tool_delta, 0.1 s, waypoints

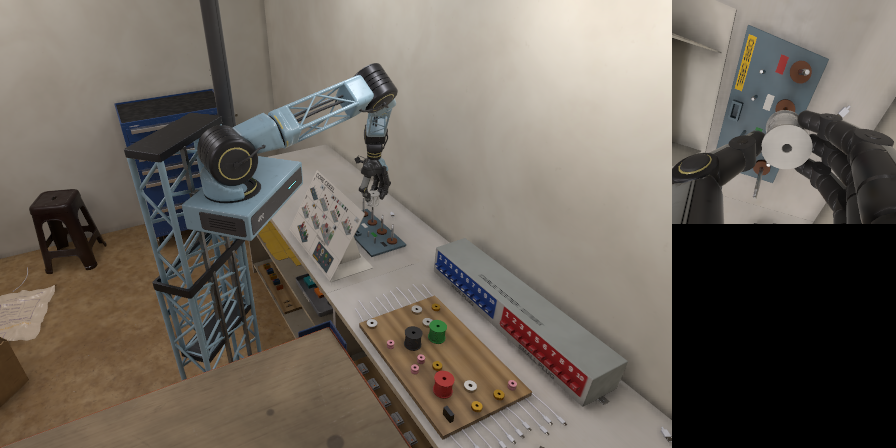R 137 992 1815, -1 100 -1, 72 1 70, 43, tips 0 -32 175, 30 24 176, 0 35 178, -30 23 177. Base. Camera 1156, -1 53 85, 100 2 0

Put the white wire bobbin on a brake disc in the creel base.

R499501506499500501486t500509498i500500500m500486497r500500500 B500500500
